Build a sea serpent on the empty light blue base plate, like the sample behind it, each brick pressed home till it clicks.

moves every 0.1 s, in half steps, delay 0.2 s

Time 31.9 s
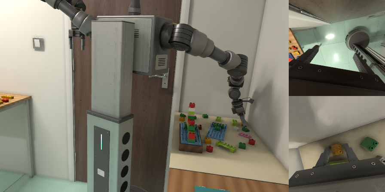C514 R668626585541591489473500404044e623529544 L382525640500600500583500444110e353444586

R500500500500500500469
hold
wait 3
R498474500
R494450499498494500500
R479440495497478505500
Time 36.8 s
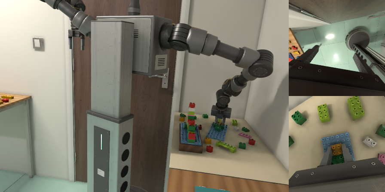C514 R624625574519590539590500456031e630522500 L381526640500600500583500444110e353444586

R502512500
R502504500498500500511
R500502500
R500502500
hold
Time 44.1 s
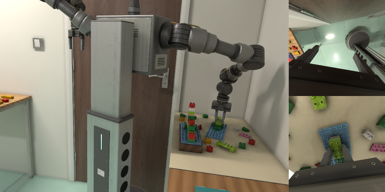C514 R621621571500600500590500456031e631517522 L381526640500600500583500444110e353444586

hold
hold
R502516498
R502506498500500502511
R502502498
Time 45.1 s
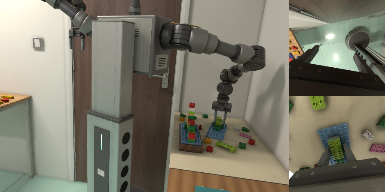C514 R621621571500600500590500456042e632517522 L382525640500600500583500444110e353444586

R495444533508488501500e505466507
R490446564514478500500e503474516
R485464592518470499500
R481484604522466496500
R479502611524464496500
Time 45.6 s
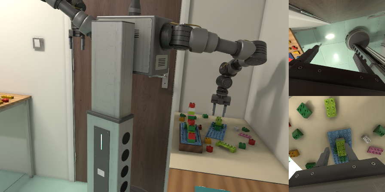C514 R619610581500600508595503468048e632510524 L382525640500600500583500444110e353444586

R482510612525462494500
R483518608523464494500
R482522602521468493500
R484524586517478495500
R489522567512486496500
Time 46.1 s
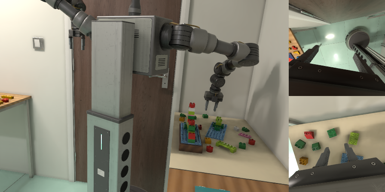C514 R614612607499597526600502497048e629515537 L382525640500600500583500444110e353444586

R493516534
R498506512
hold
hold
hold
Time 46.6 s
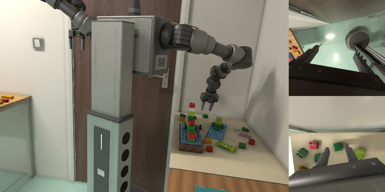C514 R612615616498595531600500504048e627518543 L382525640500600500583500444110e353444586

hold
R500516500500498500500
R500532500
R500544498
R500544500
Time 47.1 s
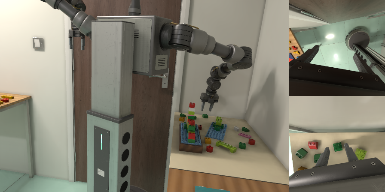C514 R612618616498595531600500505048e626520543 L382525640500600500583500444110e353444586

R500540500
R500530500
R500516500
hold
hold
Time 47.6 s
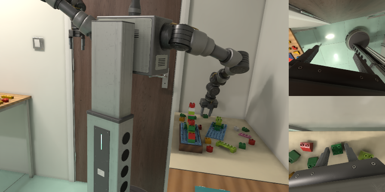C514 R613626616498595531600501505048e624525545 L382525640500600500583500444110e353444586

R500500498502500500460
R500500498502500500460
R500500498500500500460
hold
R500500502500500500468
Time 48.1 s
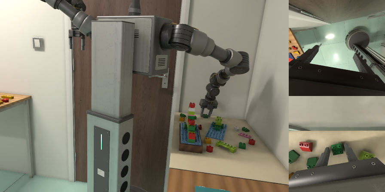C514 R612627616498595531600500505032e624525544 L382525640500600500583500444110e353444586

hold
R500500500
hold
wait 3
R500470498
R500440490500502498500e516458487
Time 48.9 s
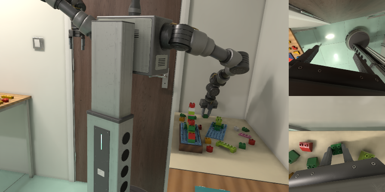C514 R612627616498595531600500505031e624525544 L382525640500600500583500444110e353444586

R497424458501510496500e527448455
R491432422501516494500
R489450392501520494500
R489464382503522491500
R490476378503524491500
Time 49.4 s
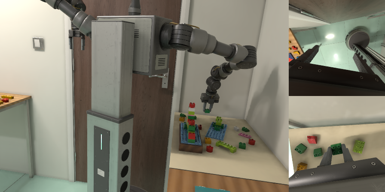C514 R611612603505595532600496496031e630516531 L382526640500600500583500444110e353444586

R488480378505524491500
R488484378505524493500
R486488379505524493500e497492397
R489498380507524491500e489496396
R487512381507524491500
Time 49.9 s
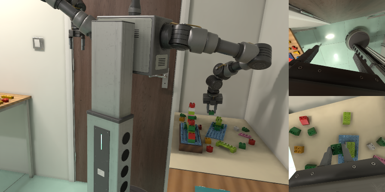C514 R609607574518592534596490475031e632514506 L382526640500600500583500444110e353444586

R488532390507522493500
R488546401507520495500
R492550416505514495500
R497548430505510495500
R499534454
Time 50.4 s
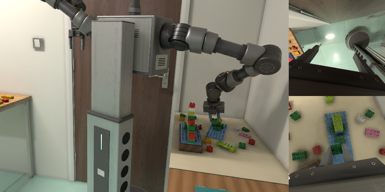C514 R606614548529589534590486458031e626517481 L382525640500600500583500444110e353444586

R501516480502502498500
hold
hold
hold
hold
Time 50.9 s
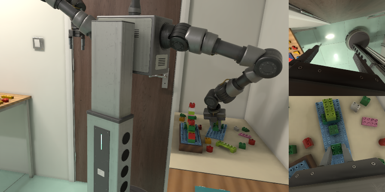C514 R606619542532588534589485456031e624519477 L382525640500600500583500444110e353444586

R500508500
R502516500
R502522500
R502522500
R498516500
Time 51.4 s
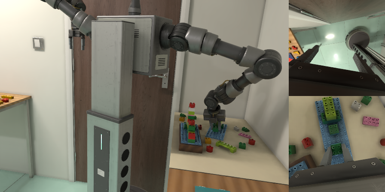C514 R606621542532588534589485456031e624521478 L382525640500600500583500444110e353444586

R498510500
R502504500
R504502501
R509502503500498502500
R509502503499498504500
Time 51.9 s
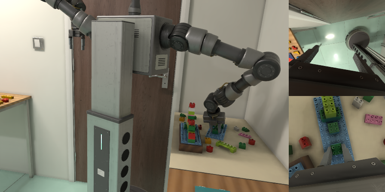C514 R606624542531588534589486456031e624522479 L382525640500600500583500444110e353444586

R509502503498500511500
R505502503493500519500
R507504503492500524500
R506506501490500526500
R504510497493500517500
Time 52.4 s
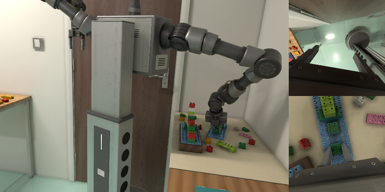C514 R608624543519593531590496457031e625518480 L382525640500600500583500444110e353444586

R502516498495500509500
R500520498
R500522498
hold
hold
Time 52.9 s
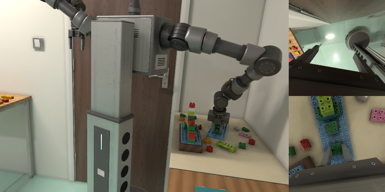C514 R608625543514595529590500457031e626517481 L382526640500600500583500444110e353444586

hold
R499512496
R499506496498500502511
R499504496
hold
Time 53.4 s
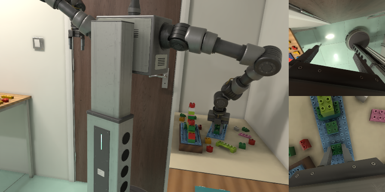C514 R609625543513595529590500457031e626517481 L382526640500600500583500444110e353444586

R500502498500500500500
R498496500
R498474500
R499452496496496499506
R501442480487480494500
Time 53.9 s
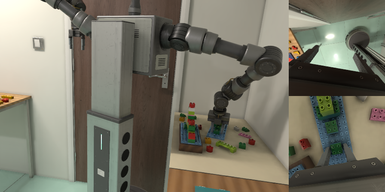C514 R608623543513595528590500457047e626516480 L382525640500600500583500444110e353444586

R498448460476464490500
R497462442469454487500
R496476436468450487500
R495488434466450489500
R496494436466450493500
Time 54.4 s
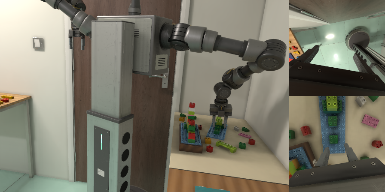C514 R608613533515598515598487485048e626510477 L382525640500600500583500444110e353444586

R495498434467450495500e505498515
R495500434465450498500
R495502434465450498500
R495504432465450500500
R495510430466450503500
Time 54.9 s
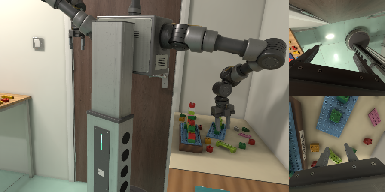C514 R607612517518598495594485530048e627510479 L382525640500600500583500444110e353444586

R495514432466454505500
R496516436472464504500
R495516446482476503500
R497512466490488502500
hold
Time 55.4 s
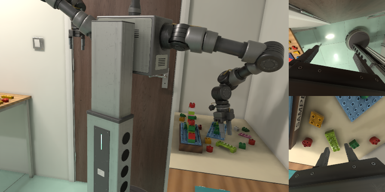C514 R606615502520595478578498562048e627513481 L382525640500600500583500444110e353444586

R500502498
hold
hold
R500514500
R498530500
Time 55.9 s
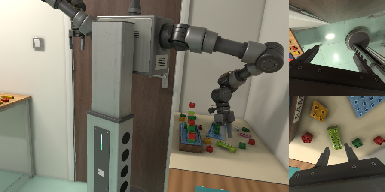C514 R606616500520595476577500564048e627513480 L382525640500600500583500444110e353444586

R498544498
R500544500
R502538500
R500528502
R498516500
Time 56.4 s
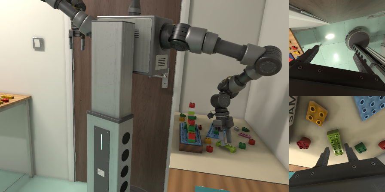C514 R606625500520595476577500564048e627518483 L382525640500600500583500444110e353444586

hold
R500500500
R500498500500500502460
R500498500500500502460
R500500500500500500460
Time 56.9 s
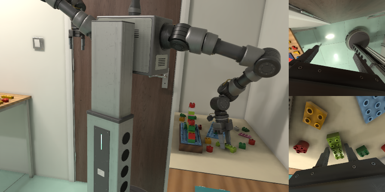C514 R605627500520595476577500564048e627519484 L382525640500600500583500444110e353444586

R500500500500500500460
R500500500500500500469
hold
hold
hold
hold
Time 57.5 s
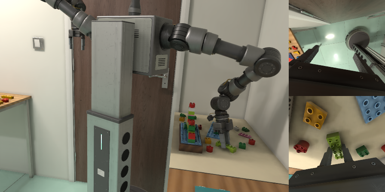C514 R606627500519595476577500564031e627518483 L382525640500600500583500444110e353444586

hold
R500474502
R501450506500504500500e505472491
R504436526503522504500e507466503
R506440550501540508500
R511454569500550510500
R512468575498554511500
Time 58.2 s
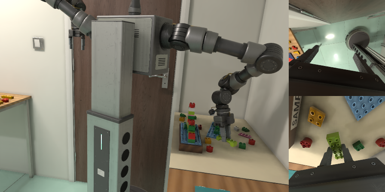C514 R606616504514596476584501554031e628513483 L382526640500600500583500444110e353444586

R513480579496554511500
R511486577496554511500
R511488577493554509500e515490568
R510490575491552508500e514488573
R511492579489552508500e513484579
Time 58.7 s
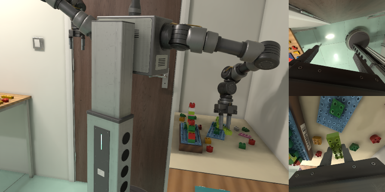C514 R609611522493595471599510511031e632511497 L382525640500600500583500444110e353444586

R511496577487552508500e509488582
R513500581485550507500e504496586
R513506583483548507500e499504595
R512514573487538504500e494504588
R510518561490526504500
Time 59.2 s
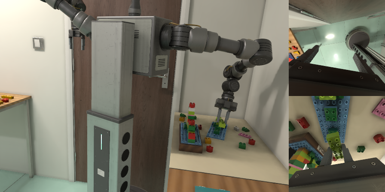C514 R611610542474591467593515468031e633510518 L382525640500600500583500444110e353444586

R506512536
hold
hold
hold
hold
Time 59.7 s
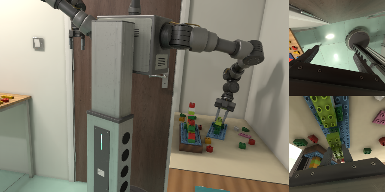C514 R612612550469589466589515456031e632511528 L382525640500600500583500444110e353444586

R500510500
R500518500
R500522500
R500520500
R502516500
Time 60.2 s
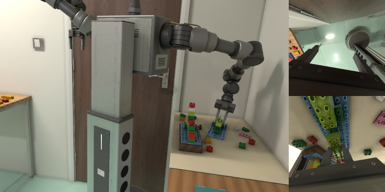C514 R612615550469589466589515457031e631512529 L382526640500600500583500444110e353444586

R500510498
R498506498
R494502499
R493500497
R491502497499500496500
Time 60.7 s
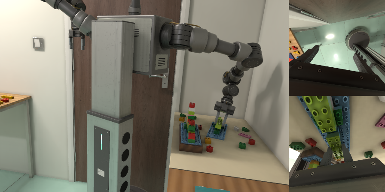C514 R612618550469589466589515457031e631514529 L382525640500600500583500444110e353444586

R493504497502500489500
R494506499507500481500
R495508497508500476500
R496510499508500476500
R496516499505500483500
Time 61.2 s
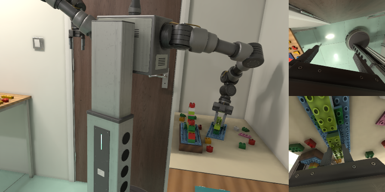C514 R611619549479593470590506457031e632514526 L382525640500600500583500444110e353444586

R498520498503500491500
R500526498
R500528500
hold
R500528498
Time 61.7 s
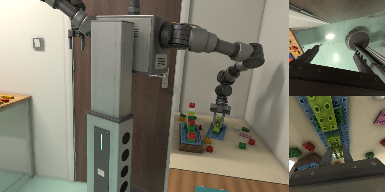C514 R610620549487595471590500457031e631515526 L381526640501600500583500444110e353444586

hold
R500528498
hold
R500520498
R500508498
R500502498502500502510
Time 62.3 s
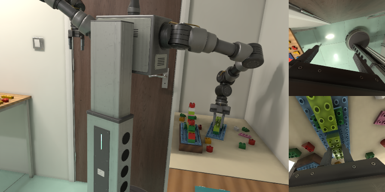C514 R610621549487595471590500457031e631515526 L381526640500600500583500444110e353444586

hold
R500500498
hold
R500484500
R500460500
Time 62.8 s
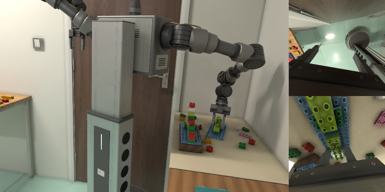C514 R610621549486595472590501457041e632515525 L382525640500600500583500444110e353444586

R509440480500500500506
R520438450e510454440
R531454418500498500500
R536476399
R541492392500496500500
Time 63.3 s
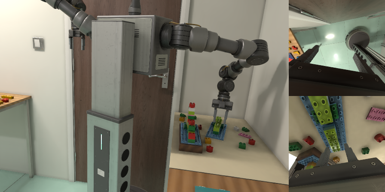C514 R613610543486595473590501457047e634506513 L382526641500600500583500444110e353444586

R543500390
R542508394
R540522394498498498500
R534532407498496498500
R529538426
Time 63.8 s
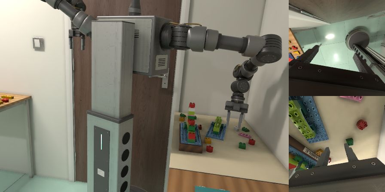C514 R624610515487595472591501460047e631505489 L382525640500600500583500444110e353444586

R519532452
R511518478
R503504495
hold
hold
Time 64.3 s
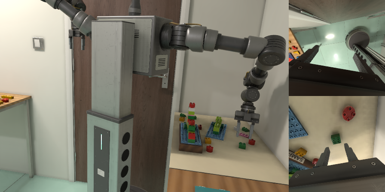C514 R628616504488595471592500461047e629506483 L382525640500600500583500444110e353444586

R500514500
R500532502502500500500
R500544502
R500544502e503524520
R500538500e500526514
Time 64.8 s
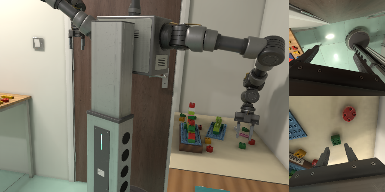C514 R628619505488595472592500461047e629508485 L382525640500600500583500444110e353444586

R498528500e500522510
R500516500e501510508
hold
hold
R500500500500500500460
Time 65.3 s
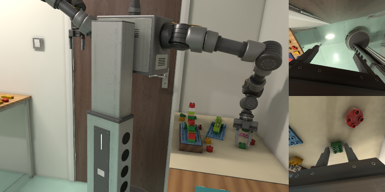C514 R628627505488595472592500461047e629512488 L382526640500600500583500444110e353444586

R498500500500500500460
R498500500500500500460
hold
hold
hold
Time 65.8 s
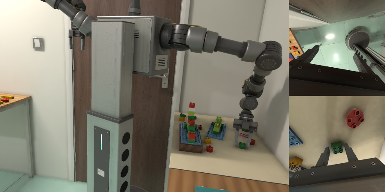C514 R628627505488595472592500461047e629512488 L382525640500600500583500444110e353444586

R500500500500500500468
hold
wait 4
R500474500
R497450505
R476436524507502503500
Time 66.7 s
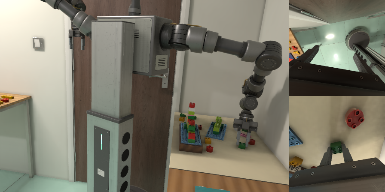C514 R628625505488595472592500461031e629511487 L382525640500600500583500444110e353444586

R451442546511502506500
R432462566515504508500
R423486577517504507500
R420506580519504507500
R423516577517504507500
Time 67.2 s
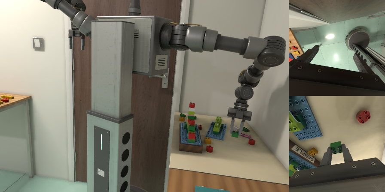C514 R616614516484597481591507459031e629507483 L382525640500600500583500444110e353444586

R436522565513504506500
R451522548509502505500e508516539
R472514527
hold
hold
